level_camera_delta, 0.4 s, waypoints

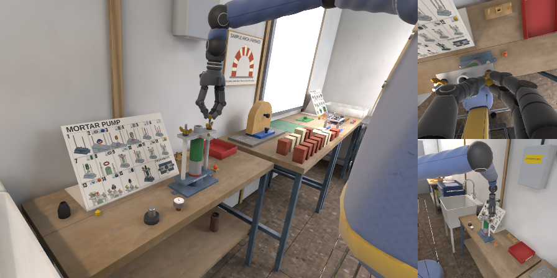R 23 219 958, 0 100 0, 83 1 56, 5, tips 0 -15 176, 15 13 178, -15 13 178. Base. Camera 528, 3 33 94, 100 -9 0

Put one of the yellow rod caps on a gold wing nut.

R501508499500500499495t500503499i500498499m500498499 B500500500
